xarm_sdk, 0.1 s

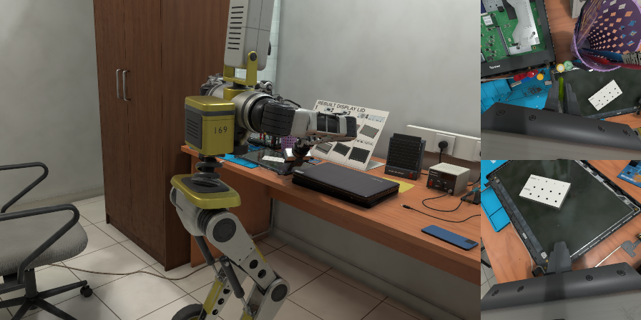R 427 200 772, 13 63 -77, 98 -21 -1, 0. L 511 507 884, 15 -3 -99, -18 -98 1, 10. Base. Camera -632 -1185 1320, 48 83 -29, 87 -49 4
right.set_servo_cartesian([426.7, 199.6, 771.9, -179.1, -39.7, 77.3])
right.set_gripper_position(0)
left.set_servo_cartesian([510.8, 507.3, 883.9, 179.6, -8.6, -10.2])
left.set_gripper_position(79)
base.move(0.0, 0.0, 0.0)

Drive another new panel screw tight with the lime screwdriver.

right.set_servo_cartesian([426.8, 199.3, 769.6, -179.0, -39.4, 77.2])
left.set_servo_cartesian([511.7, 507.1, 891.9, 179.6, -8.6, -10.2])
left.set_gripper_position(2)
